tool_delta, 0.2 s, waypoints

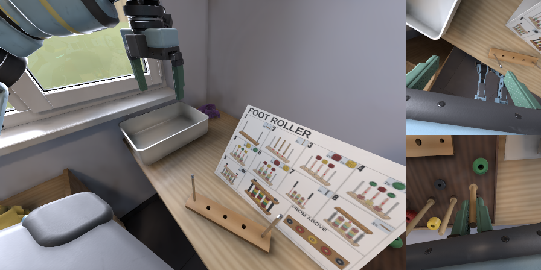R 564 330 122, 1 100 1, -78 0 63, 11. L -108 124 336, 0 100 0, 88 0 -48, 110. Base. Head 28 39. Camera 1241, 0 63 78, 100 0 0

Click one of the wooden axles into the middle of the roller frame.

R565507496500501497496 L500500500
